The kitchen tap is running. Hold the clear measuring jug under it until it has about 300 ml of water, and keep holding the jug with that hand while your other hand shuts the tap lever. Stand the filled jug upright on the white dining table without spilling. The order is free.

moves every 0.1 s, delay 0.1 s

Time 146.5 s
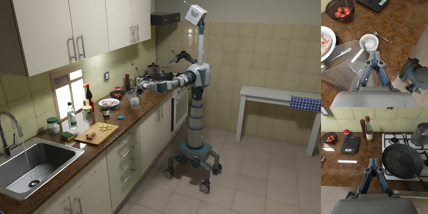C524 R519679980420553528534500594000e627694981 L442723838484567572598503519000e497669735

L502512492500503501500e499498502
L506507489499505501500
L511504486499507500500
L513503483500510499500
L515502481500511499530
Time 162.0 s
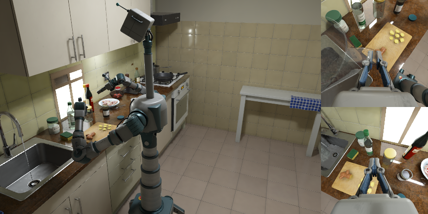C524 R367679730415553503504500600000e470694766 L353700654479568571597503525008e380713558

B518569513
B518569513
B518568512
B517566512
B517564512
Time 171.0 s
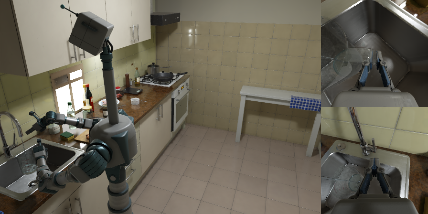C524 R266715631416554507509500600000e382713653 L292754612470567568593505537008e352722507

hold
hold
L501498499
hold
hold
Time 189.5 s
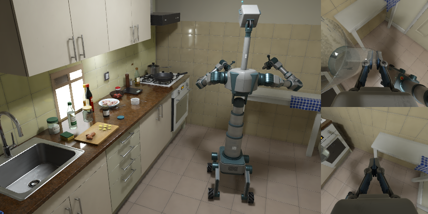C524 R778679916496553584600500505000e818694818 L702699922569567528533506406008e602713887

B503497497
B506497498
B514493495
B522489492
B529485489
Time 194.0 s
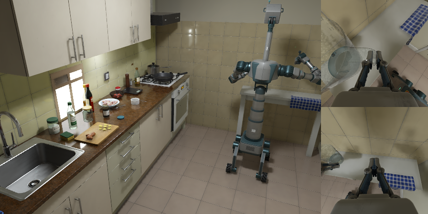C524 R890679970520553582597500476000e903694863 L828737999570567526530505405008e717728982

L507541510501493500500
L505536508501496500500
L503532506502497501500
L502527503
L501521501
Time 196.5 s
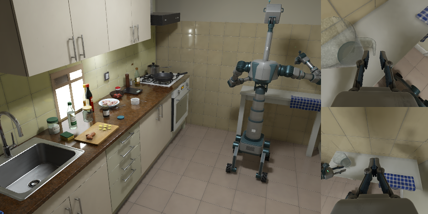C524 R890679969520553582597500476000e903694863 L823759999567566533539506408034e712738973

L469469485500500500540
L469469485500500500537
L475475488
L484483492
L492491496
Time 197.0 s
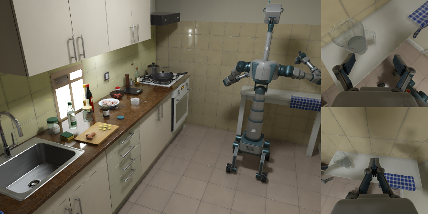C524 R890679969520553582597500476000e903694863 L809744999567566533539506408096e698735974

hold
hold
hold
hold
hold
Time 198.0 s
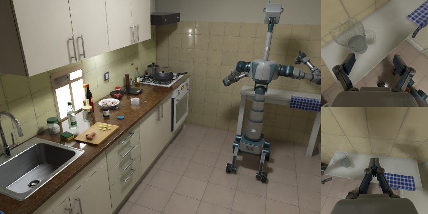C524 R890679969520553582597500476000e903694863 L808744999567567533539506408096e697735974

hold
hold
hold
hold
hold
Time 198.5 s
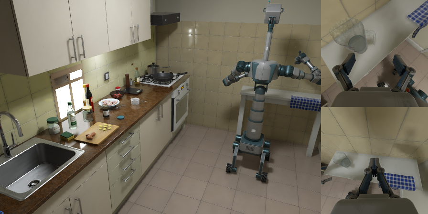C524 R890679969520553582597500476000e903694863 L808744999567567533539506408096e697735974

hold
hold
hold
hold
hold
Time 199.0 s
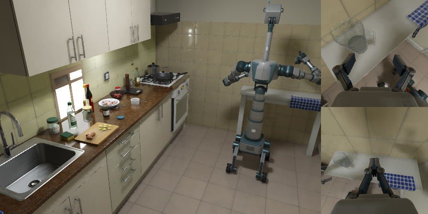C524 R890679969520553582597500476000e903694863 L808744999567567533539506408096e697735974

hold
hold
hold
hold
hold
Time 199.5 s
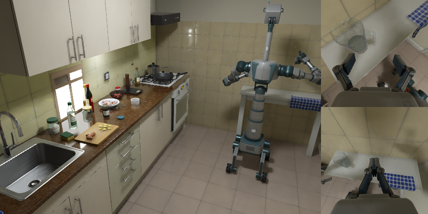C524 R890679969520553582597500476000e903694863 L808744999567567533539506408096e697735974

done
